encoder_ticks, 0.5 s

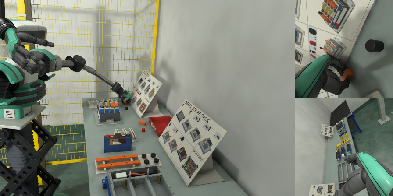R joints 70 120 -12 128 96 -84 144, 333 -405 569, 90 24 -35, 8 -91 -41, 96, tips 15 -12 123, 21 106 124, 4 106 125, -13 107 122, -28 104 102. L joints 85 67 -120 63 39 -42 47, 490 680 20, -22 57 -79, -93 -36 1, 15, tips 15 -33 123, 23 -63 125, 6 -63 124, -10 -40 62, -21 -40 55. Torso joints 321. Base. Camera 663 -1151 700, 1 95 -33, 100 1 7
2843,3408,1911,3504,3137,1091,3682,96,15,-12,123,21,106,124,4,106,125,-13,107,122,-28,104,102,3020,2808,688,2769,2493,1568,2585,15,15,-33,123,23,-63,125,6,-63,124,-10,-40,62,-21,-40,55,321,0,0,2048

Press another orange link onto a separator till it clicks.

2848,3409,1908,3504,3138,1091,3680,96,15,-12,123,21,106,124,4,106,125,-13,107,122,-28,104,102,3110,2914,725,2916,2475,1503,2491,0,18,-54,115,22,-50,121,6,-52,120,-10,-41,57,-21,-40,52,321,0,0,2048
